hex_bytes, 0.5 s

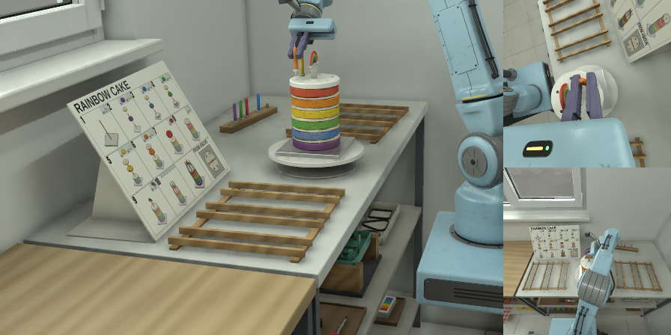R 80 297 1698, -33 65 -68, -89 1 45, 8. Base. Camera 570, -2 31 95, 100 5 0

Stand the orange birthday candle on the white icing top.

770802881800800800EC8800800800
